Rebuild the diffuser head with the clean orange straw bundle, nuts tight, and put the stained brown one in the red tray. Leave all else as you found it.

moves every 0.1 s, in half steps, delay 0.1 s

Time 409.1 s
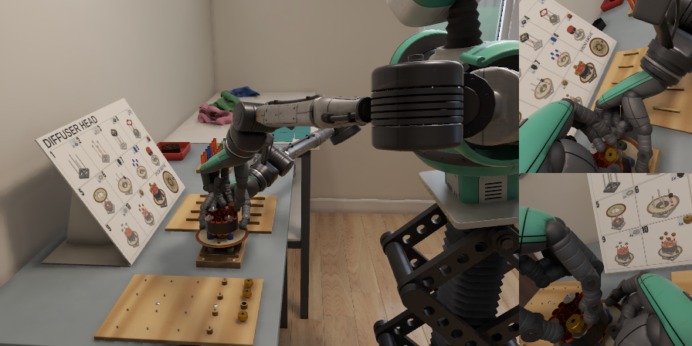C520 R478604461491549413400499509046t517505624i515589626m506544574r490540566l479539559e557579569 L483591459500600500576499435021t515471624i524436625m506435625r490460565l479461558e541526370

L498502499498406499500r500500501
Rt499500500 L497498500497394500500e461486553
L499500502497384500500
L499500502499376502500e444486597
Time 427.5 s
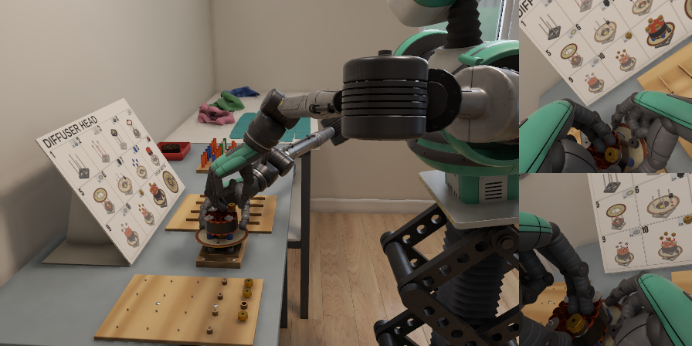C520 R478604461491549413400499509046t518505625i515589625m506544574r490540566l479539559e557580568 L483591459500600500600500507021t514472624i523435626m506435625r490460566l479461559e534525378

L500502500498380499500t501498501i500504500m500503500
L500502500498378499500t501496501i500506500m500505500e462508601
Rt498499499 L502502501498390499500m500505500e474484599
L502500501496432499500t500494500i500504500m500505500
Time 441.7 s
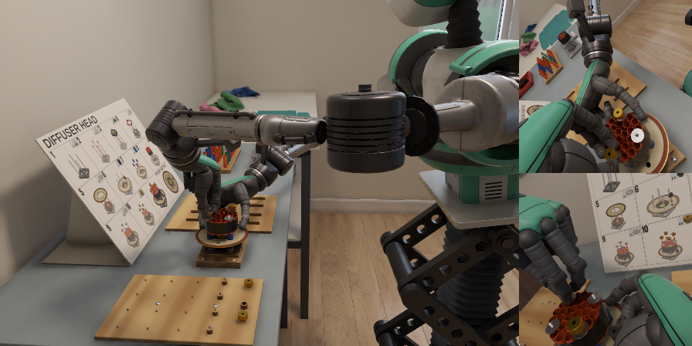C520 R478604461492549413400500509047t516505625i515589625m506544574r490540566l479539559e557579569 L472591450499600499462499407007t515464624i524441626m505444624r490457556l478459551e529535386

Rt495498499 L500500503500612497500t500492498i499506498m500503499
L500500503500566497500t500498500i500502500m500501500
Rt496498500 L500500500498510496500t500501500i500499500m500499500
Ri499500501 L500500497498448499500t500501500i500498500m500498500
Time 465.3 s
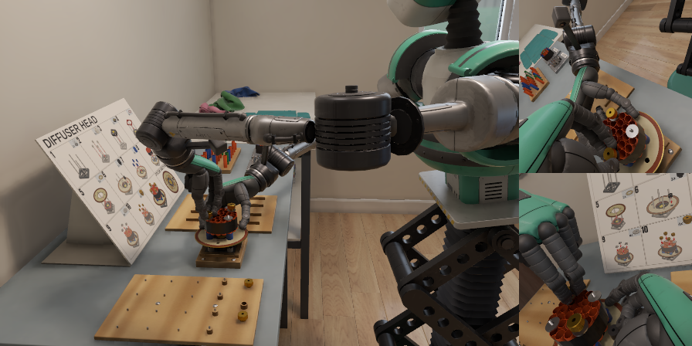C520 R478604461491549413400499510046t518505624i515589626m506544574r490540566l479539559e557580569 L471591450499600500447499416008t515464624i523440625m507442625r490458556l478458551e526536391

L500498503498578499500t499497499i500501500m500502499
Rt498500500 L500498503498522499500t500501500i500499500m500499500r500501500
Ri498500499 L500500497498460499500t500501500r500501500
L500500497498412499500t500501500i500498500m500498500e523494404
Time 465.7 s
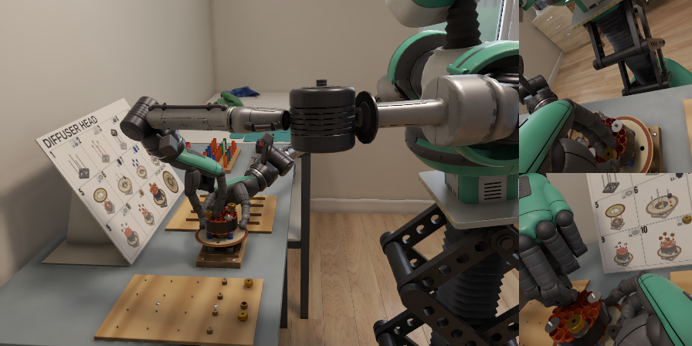C520 R478604461491549413400499510047t517505624i516589626m506544574r490540566l479539559e557580569 L471591451500600500412500453011t516466624i523439625m507441625r490458556l478458551e522537406

L500500497500386500500t500502500i500498500m500497500
L501498498500376500500t500503500i500496500m500496500e551484371
Ri498499500 L501498498500374500500
L500498500502376501500t500503500i500498500m500497500r500500503l500501501e563470401
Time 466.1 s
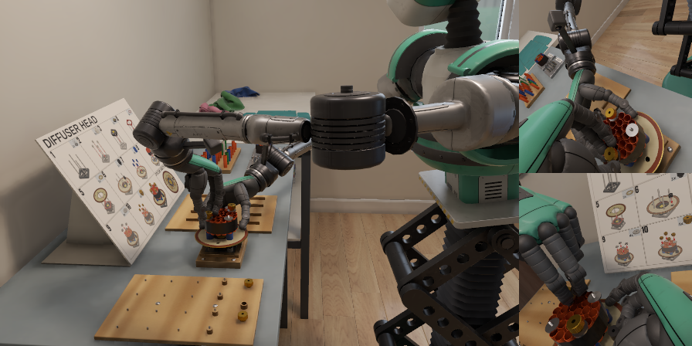C520 R478604461491549413400499509047t517505624i515589625m506544574r490540566l479539559e557580569 L471591451500600498472499404016t515468624i523436625m507437625r490458556l478458551e531534381

L500498500504388501500i500501500r500501504l501502505
Rt499501500 L500498500504404501500t500502500i500501500r500501507l500501504e540454455
L500498500502414501500l500501503
L500498500500420500500r500501504l500500502
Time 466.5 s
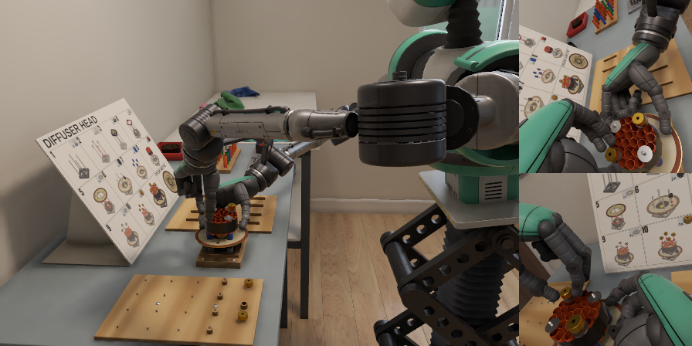C520 R478604461491549413400499509047t517505624i515589625m506544574r490540566l479539559e557580569 L471591450500600499539499408020t515470624i523436625m507435625r490459560l478460555e538529372

L500500500500422500500i500499500r500500502
Ri497499500e500498500 L500500500500424500500r500500502l501500502e502492501
Re500498500 L502500501500416500500r500500502e490530502
L498500499500402500500l500500502e477532518
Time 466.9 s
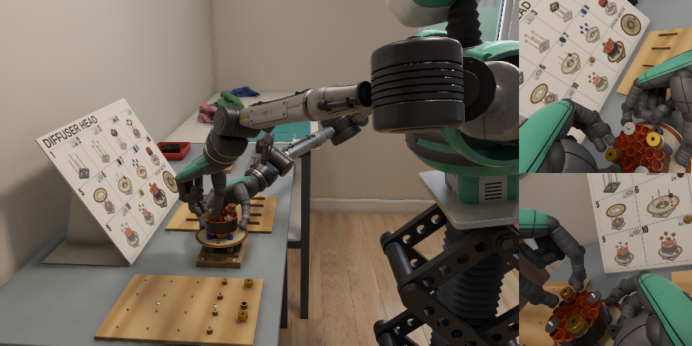C520 R478604461491549413400499509046t517505624i515589625m506544574r490540566l479539559e557580569 L472591450501600499585499448021t515471624i523435625m507435625r490460565l478460557e540524371

Ri498499500 L496500499500392500500
L496500502499382502500
L499502502497376500500e443494593
L499500502497374500500
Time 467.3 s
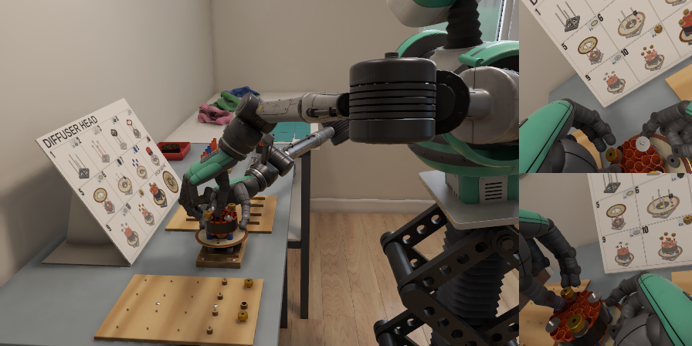C520 R478604461491549413400499509046t517505624i515589625m506544574r490540566l479539559e557580569 L471591450500600501597500524021t515471624i523435625m507435625r490460566l478460559e531525383

L500500500498374499500l501501501e452494609
L502502501498374499500
Rt500500501 L502502501497374497500e471496609
L503504500497374497500e481486609
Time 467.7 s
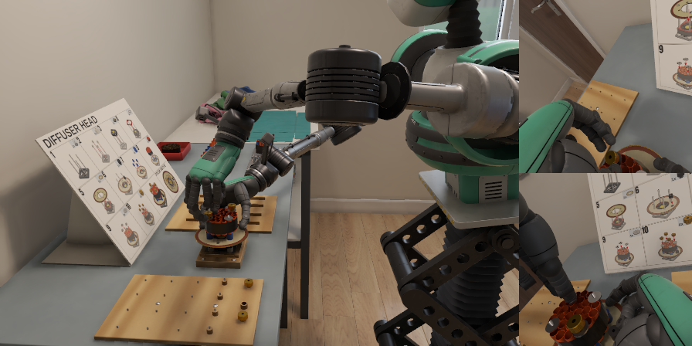C520 R478604461491549413400499509046t517505624i515589625m506544574r490540566l479539559e557580568 L471591450499600501552500585021t515471624i523435625m507435625r490460566l479461560e524525398

L500498500498372499500t500496500i500503500m500504500e490486602
L500496503500374500500
L500498503500394500500t500496500m500504500
Rt499500499 L503502500500440500500t500501500i500503500m500504500
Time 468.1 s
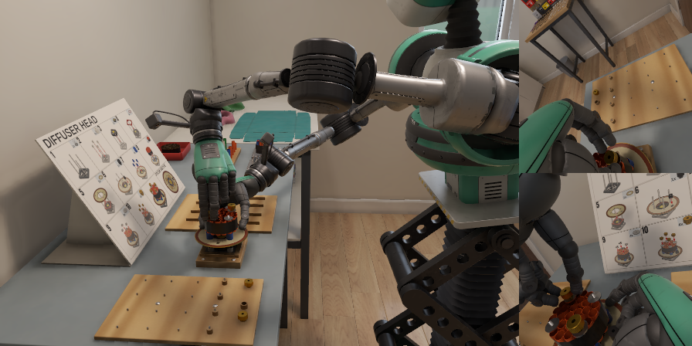C520 R478604461491549413400499509046t518505625i515589625m506544574r490540566l479539559e557580568 L472591451500600500466500594017t515469624i523437625m507438625r490460566l479461560e521525418

Ri499499500 L501502498500480500500i500503500
Rt499499499 Li500503501
L500500500t500498499i500499500m499500500
Lt501493498i500500499m500502499r500500499l500500499
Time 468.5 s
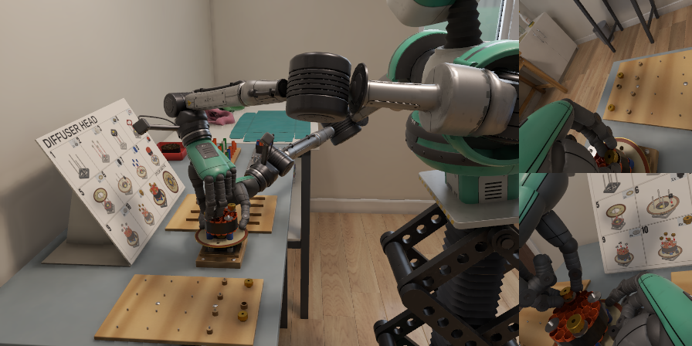C520 R478604461491549413400499509046t518505624i515589626m506544574r490540566l479539559e557580569 L472591451500600500442500581014t515470624i523440625m507442625r490460566l479461560e521528421

Lt501488497i500503498m500504498r500500497l500500497
Ri498500500 L498500499500526500500t501485496i499505498m500506497l501500497e502480494
L498498499500574500500r500500497
L497498497500610500500i499504499r500500497l501499497
L498498496501624498500e513452435
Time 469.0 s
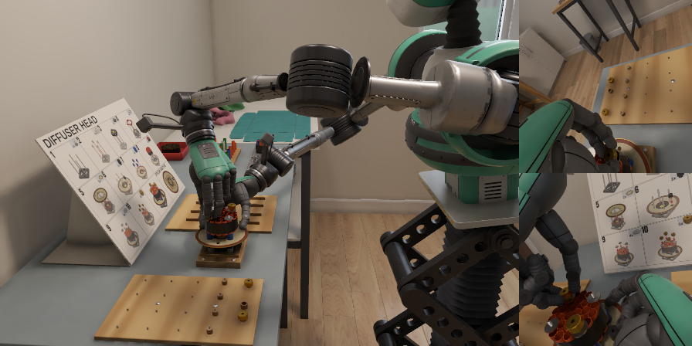C520 R478604461491549413400499509047t518504624i516589626m506544574r490540566l479539559e557580569 L472591451500600500472500596008t516465624i523441624m506443624r490460563l479461557e522522416

Rt499500500i497500499 L498498496501624498500r500500497
L498498496500624500500r500500497l500500498e526460417
L497498497500624500500
L497498497500624500500t498488496m500504499r500499497l500500498e538478402
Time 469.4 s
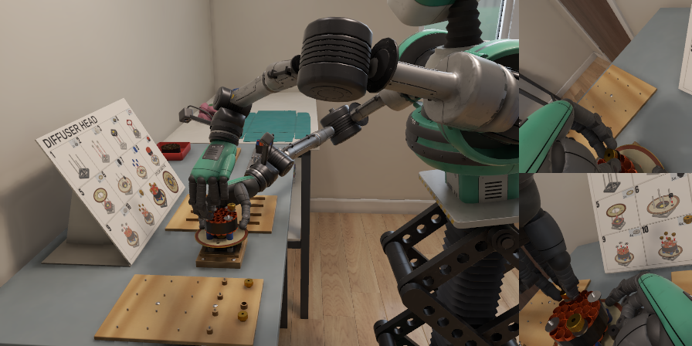C520 R478604461492549413400499509047t518504624i515589625m506544574r490540566l479539559e557580568 L472591451500600500557500582008t517466624i523442624m506444624r490460560l479460554e527515399

L497498497500624500500
Rt498500500i498499500 L497496497503624500500e550504398
L497498497503618500500r500499499l500499499
L497498500503606500500i499507498e542516428
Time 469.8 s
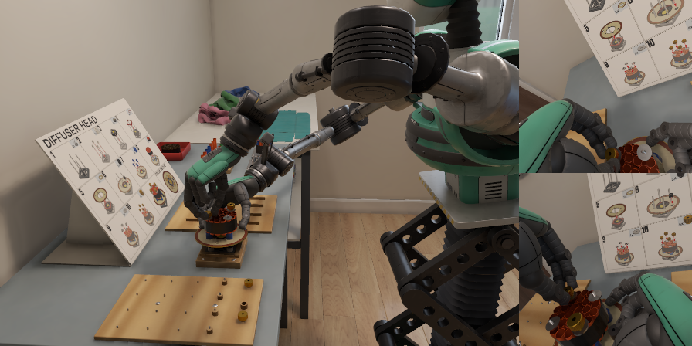C520 R478604461492549413400499509047t518505624i514589625m506544574r490540566l479539559e557579569 L472591450501600499600499508007t516465624i523440625m506445624r490459557l479460552e536515380

Rt498501500 L497498500503596500500
L496498502503586500500t498489497r499499499l500499499
L497498500503580503500
L497498500503576503500e504542483
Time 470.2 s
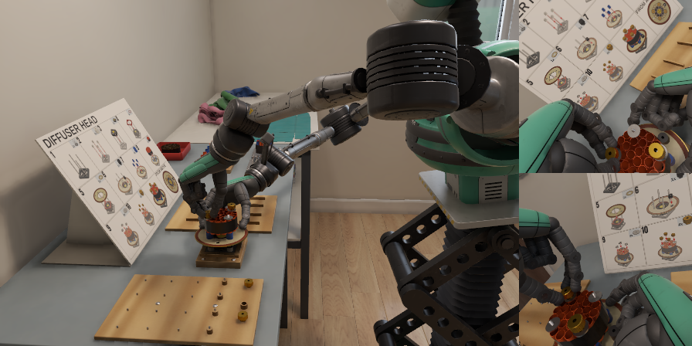C520 R478604461491549413400499509047t518505624i515589625m506544574r490540566l479539559e557580569 L472591451501600499587498450007t516464623i523440625m506445624r490458557l478459551e540518373

L497500500502578501500e492560491
Ri499499501 L497500500500580500500
L499502502500584500500
L500498503500594500500t501488496i499509497m500501500r500499500
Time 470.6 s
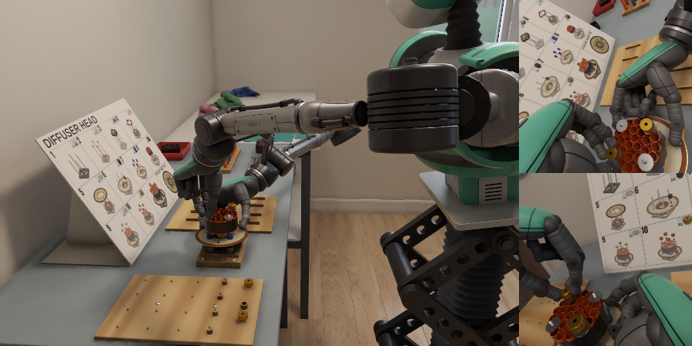C520 R478604461491549413400499510046t518505624i515589626m506544574r490540566l479539559e557580569 L471591450500600500541499409006t514464624i523440625m506446623r490458556l478458551e538530372

Rt499501501 L500500503500610500500e454532563
L500500503500622500500
Ri498500499 L502500504500626500500e440516614
Ri498501499 L503504503498626499500t503489497i498510497m500501500
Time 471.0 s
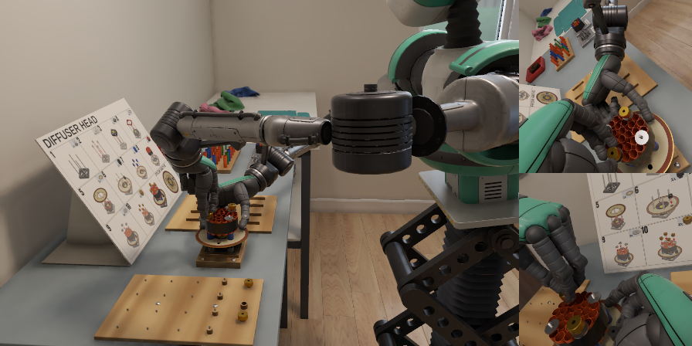C520 R478604461491549413400499509045t517505625i515588626m506544574r490540566l479539559e557579568 L471591451500600500465500406005t513463623i524440625m506447624r490457556l478458551e527536389

L502502501498626499500
Rt499500499 L501500498498596499500t502494499i499505499
Rt499499499 Lt499500500i500500499
L500502494496484502500t500501500i500499500m500498500e501490483
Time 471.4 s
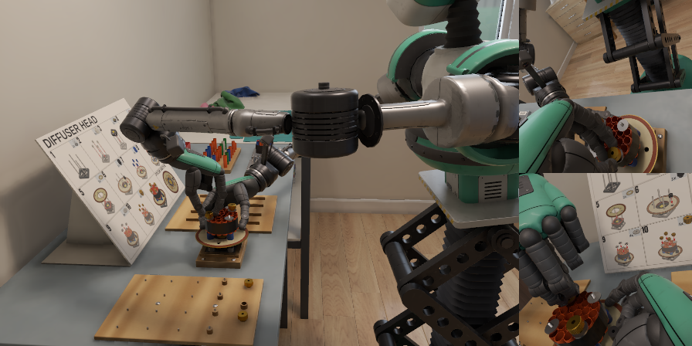C520 R478604461492549413400499509045t518506625i515588626m506544574r490540566l479539559e557579568 L471591452501600501410501455005t512463624i524440626m506448624r490457556l478458551e521538410

Ri498501499 L500502494496430502500t500502500i500498500m500497500
Rt499499500 L500500494497396500500t501502499i500498500m500497500
L500500494500380500500t501503500i500497500m500496500e546490368
L498498496502374501500t502505500i500497500m500491501r500501502l500501503
